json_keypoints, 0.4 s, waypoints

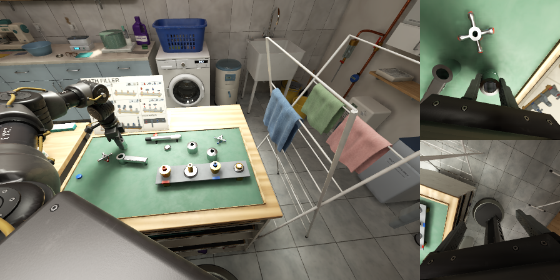R 341 -299 326, 0 0 -100, -42 -91 0, 110. L 443 673 52, 1 0 -100, 73 69 0, 37. Base. Camera 124 35 655, 63 29 -72, 42 -91 0
{"right": {"points": [341.3, -298.7, 446.0, 368.3, -240.0, 325.8, 313.1, -357.7, 326.1]}, "left": {"points": [442.5, 673.1, 171.8, 463.8, 692.8, 51.9, 422.5, 653.6, 51.7]}, "base": [0.0, 0.0, 0.000]}

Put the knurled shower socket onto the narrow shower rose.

{"right": {"points": [340.7, -299.4, 446.0, 367.8, -240.5, 325.9, 312.6, -358.2, 326.1]}, "left": {"points": [468.2, 534.1, 224.6, 474.7, 541.6, 104.6, 462.4, 525.8, 104.6]}}
